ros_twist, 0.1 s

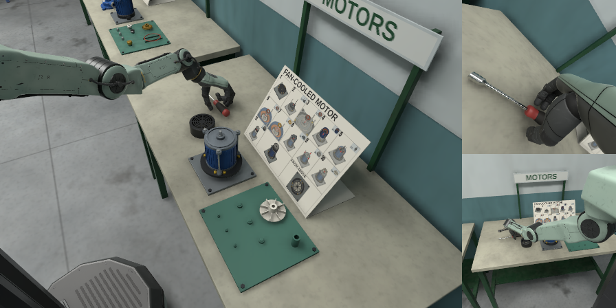R 831 129 13, -1 -17 -98, 95 -32 5, 49, tips 20 19 148, 30 88 150, 8 88 149, -13 48 79. Base. Camera 149 -704 835, 46 51 -72, 74 -67 0

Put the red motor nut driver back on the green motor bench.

twist: {linear: {x: 0.000, y: 0.000, z: 0.000}, angular: {x: 0.07, y: -0.04, z: 0.00}}
gripper: {position: 0.047}
thumb: {thumb_x: 0.000, thumb_y: 0.011, thumb_z: 0.000}
index: {index_x: 0.000, index_y: 0.000, index_z: 0.000}
middle: {middle_x: 0.000, middle_y: 0.000, middle_z: 0.000}
ring: {ring_x: 0.000, ring_y: 0.000, ring_z: 0.000}
cmd_vel: {linear: {x: 0.000, y: 0.000}, angular: {z: 0.00}}
